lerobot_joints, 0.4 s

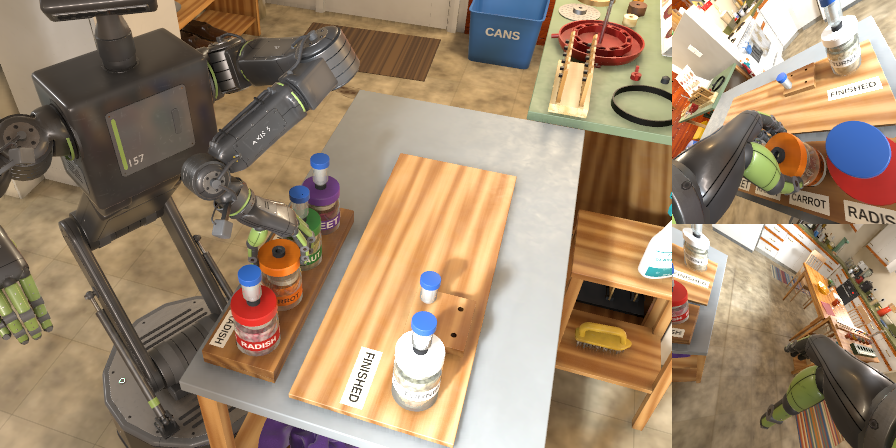R joints 52 82 -10 128 87 -98 39, 359 -352 280, 0 0 -100, 100 0 0, 96, tips 15 -12 123, 21 106 124, 4 106 125, -13 107 122, -28 104 102. L joints 115 7 -111 106 92 -101 151, 418 47 143, 0 1 -100, -52 -86 0, 72, tips 15 -4 124, 21 -89 126, 4 -93 125, -12 -89 122, -28 -88 109. Torso joints 377. Base. Camera 1112 -414 991, -56 48 -68, 65 76 0
{"right_j1.pos": 51.5, "right_j2.pos": 82.3, "right_j3.pos": -10.1, "right_j4.pos": 127.8, "right_j5.pos": 86.9, "right_j6.pos": -98.2, "right_j7.pos": 39.2, "right_grip.pos": 100, "right_thumb_x.pos": 14.9, "right_thumb_y.pos": -12.0, "right_thumb_z.pos": 123.1, "right_index_x.pos": 21.1, "right_index_y.pos": 105.6, "right_index_z.pos": 124.2, "right_middle_x.pos": 3.9, "right_middle_y.pos": 106.3, "right_middle_z.pos": 125.3, "right_ring_x.pos": -12.5, "right_ring_y.pos": 106.7, "right_ring_z.pos": 121.6, "right_little_x.pos": -28.1, "right_little_y.pos": 104.4, "right_little_z.pos": 102.2, "left_j1.pos": 114.7, "left_j2.pos": 7.5, "left_j3.pos": -110.6, "left_j4.pos": 106.0, "left_j5.pos": 92.0, "left_j6.pos": -100.6, "left_j7.pos": 150.8, "left_grip.pos": 74, "left_thumb_x.pos": 15.2, "left_thumb_y.pos": -4.2, "left_thumb_z.pos": 124.4, "left_index_x.pos": 21.3, "left_index_y.pos": -88.8, "left_index_z.pos": 125.5, "left_middle_x.pos": 4.2, "left_middle_y.pos": -92.6, "left_middle_z.pos": 125.4, "left_ring_x.pos": -12.4, "left_ring_y.pos": -89.4, "left_ring_z.pos": 121.7, "left_little_x.pos": -27.9, "left_little_y.pos": -88.2, "left_little_z.pos": 108.9, "t1.pos": 377.1, "forward.pos": 0.0, "left.pos": 0.0, "turn_left.pos": 0.0}

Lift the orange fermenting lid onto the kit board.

{"right_j1.pos": 51.6, "right_j2.pos": 82.3, "right_j3.pos": -10.1, "right_j4.pos": 127.9, "right_j5.pos": 86.9, "right_j6.pos": -98.2, "right_j7.pos": 39.3, "right_grip.pos": 100, "right_thumb_x.pos": 14.9, "right_thumb_y.pos": -12.0, "right_thumb_z.pos": 123.1, "right_index_x.pos": 21.1, "right_index_y.pos": 105.6, "right_index_z.pos": 124.3, "right_middle_x.pos": 3.9, "right_middle_y.pos": 106.3, "right_middle_z.pos": 125.3, "right_ring_x.pos": -12.6, "right_ring_y.pos": 106.7, "right_ring_z.pos": 121.6, "right_little_x.pos": -28.2, "right_little_y.pos": 104.3, "right_little_z.pos": 102.2, "left_j1.pos": 117.7, "left_j2.pos": 9.9, "left_j3.pos": -108.3, "left_j4.pos": 106.2, "left_j5.pos": 93.8, "left_j6.pos": -102.7, "left_j7.pos": 147.2, "left_grip.pos": 59, "left_thumb_x.pos": 14.2, "left_thumb_y.pos": -23.2, "left_thumb_z.pos": 123.4, "left_index_x.pos": 20.5, "left_index_y.pos": -81.4, "left_index_z.pos": 125.7, "left_middle_x.pos": 3.7, "left_middle_y.pos": -86.0, "left_middle_z.pos": 125.1, "left_ring_x.pos": -12.2, "left_ring_y.pos": -87.3, "left_ring_z.pos": 121.7, "left_little_x.pos": -27.9, "left_little_y.pos": -88.2, "left_little_z.pos": 108.9, "t1.pos": 377.1, "forward.pos": 0.0, "left.pos": -0.2, "turn_left.pos": 0.0}
